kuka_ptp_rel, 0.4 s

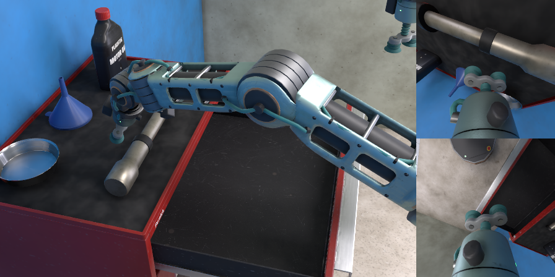R joints 152 -6 57 83 56 -66 2, 457 38 1239, 0 0 -100, 0 100 0, 40. L joints 120 27 -10 50 -9 -37 23, 746 561 1049, 51 7 -86, -62 72 -31, 40. Torso joints 688. Camera -144 787 1712, 70 -35 -62, -48 -88 -4

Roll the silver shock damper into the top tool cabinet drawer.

R: PTP_REL {A1 -0.04, A2 -0.24, A3 -0.10, A4 -0.27, A5 -0.01, A6 -0.14, A7 -0.05}
L: PTP_REL {A1 -1.97, A2 0.67, A3 0.86, A4 -3.62, A5 -0.35, A6 -1.01, A7 -0.03}
